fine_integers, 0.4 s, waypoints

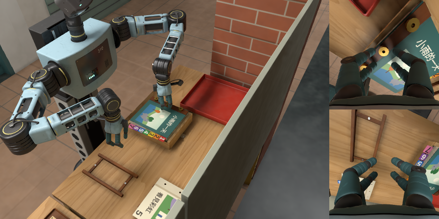R 377 -195 153, 0 0 -100, -32 95 0, 30, tips 19 -23 131, 19 23 131, -19 23 131, -19 -24 131. L 386 125 93, 0 0 -100, 70 -71 0, 35, tips 19 25 131, 19 -25 131, -19 -25 131, -19 25 131. Base. Camera 954 -671 1048, -41 57 -71, 84 54 -5
37689,-19499,15347,-5097,30957,3,2976,1857,-2309,13086,1857,2287,13105,-1857,2285,13106,-1857,-2359,13123,38563,12523,9307,29040,11932,-44,3461,1885,2541,13123,1857,-2541,13100,-1857,-2492,13098,-1857,2503,13078,0,0,0

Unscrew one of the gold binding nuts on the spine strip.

37709,-19484,15300,-5096,30951,-6,2991,1857,-2333,13060,1857,2276,13111,-1857,2274,13112,-1857,-2370,13053,38032,14343,9314,31139,-4089,-76,3534,1893,2555,13144,1857,-2546,13128,-1857,-2451,13088,-1857,2505,13077,14,43,1
